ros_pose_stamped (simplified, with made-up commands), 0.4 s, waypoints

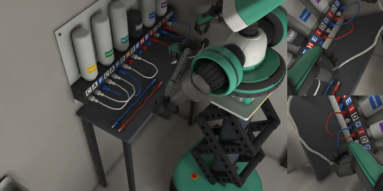R 426 -310 137, 4 -20 -98, 76 64 -9, 6, tips 15 35 124, 24 55 125, 7 57 126, -10 43 56, -22 42 51. L 381 -17 138, 10 4 -99, -92 38 -8, 7, tips 15 -35 124, 24 -56 125, 6 -57 125, -10 -42 56, -22 -42 51. Base. Camera -391 1025 1241, 48 -49 -73, -73 -68 -3
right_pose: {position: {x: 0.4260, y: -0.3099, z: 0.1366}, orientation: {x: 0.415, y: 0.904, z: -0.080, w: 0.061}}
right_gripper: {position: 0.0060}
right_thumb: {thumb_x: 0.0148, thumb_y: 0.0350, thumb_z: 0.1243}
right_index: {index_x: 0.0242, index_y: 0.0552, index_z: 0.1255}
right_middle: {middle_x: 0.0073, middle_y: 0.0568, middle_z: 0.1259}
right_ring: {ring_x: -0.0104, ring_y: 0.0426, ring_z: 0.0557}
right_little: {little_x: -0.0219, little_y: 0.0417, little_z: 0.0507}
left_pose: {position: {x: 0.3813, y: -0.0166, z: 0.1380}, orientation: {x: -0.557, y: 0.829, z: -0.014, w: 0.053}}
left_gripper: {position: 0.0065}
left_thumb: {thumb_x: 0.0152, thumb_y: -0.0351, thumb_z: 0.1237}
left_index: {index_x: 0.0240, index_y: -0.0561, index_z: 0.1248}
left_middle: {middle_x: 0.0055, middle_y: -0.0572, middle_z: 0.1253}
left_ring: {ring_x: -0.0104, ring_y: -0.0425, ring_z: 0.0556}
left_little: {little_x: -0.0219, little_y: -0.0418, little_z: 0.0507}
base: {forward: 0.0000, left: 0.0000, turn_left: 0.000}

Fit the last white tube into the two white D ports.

right_pose: {position: {x: 0.4346, y: -0.3050, z: 0.1514}, orientation: {x: 0.366, y: 0.924, z: -0.090, w: 0.062}}
right_gripper: {position: 0.0000}
right_thumb: {thumb_x: 0.0169, thumb_y: 0.0566, thumb_z: 0.1163}
right_index: {index_x: 0.0216, index_y: 0.0443, index_z: 0.1212}
right_middle: {middle_x: 0.0058, middle_y: 0.0448, middle_z: 0.1199}
right_ring: {ring_x: -0.0106, ring_y: 0.0428, ring_z: 0.0554}
right_little: {little_x: -0.0215, little_y: 0.0417, little_z: 0.0506}
left_pose: {position: {x: 0.3911, y: -0.0223, z: 0.1528}, orientation: {x: -0.513, y: 0.856, z: -0.022, w: 0.054}}
left_gripper: {position: 0.0000}
left_thumb: {thumb_x: 0.0174, thumb_y: -0.0552, thumb_z: 0.1157}
left_index: {index_x: 0.0219, index_y: -0.0471, index_z: 0.1211}
left_middle: {middle_x: 0.0053, middle_y: -0.0470, middle_z: 0.1203}
left_ring: {ring_x: -0.0107, ring_y: -0.0428, ring_z: 0.0553}
left_little: {little_x: -0.0213, little_y: -0.0413, little_z: 0.0515}
base: {forward: 0.0000, left: -0.0001, turn_left: 0.000}
